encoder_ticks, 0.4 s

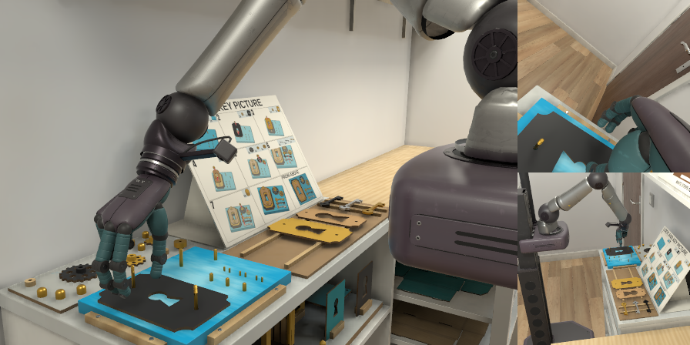R joints 23 58 35 101 18 30 -107, 481 151 64, -1 2 -100, 0 100 2, 49, tips 15 15 125, 24 79 126, 6 79 126, -10 40 61, -22 40 54. Torso joints 790. Base. Camera 7 582 346, 53 -82 -22, -84 -55 0
2305,2706,2448,3195,2257,2387,826,49,15,15,125,24,79,126,6,79,126,-10,40,61,-22,40,54,790,0,0,2048

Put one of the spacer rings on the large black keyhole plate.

2306,2694,2450,3196,2258,2396,833,49,15,15,124,24,79,126,6,79,126,-10,40,66,-21,39,60,790,0,0,2048
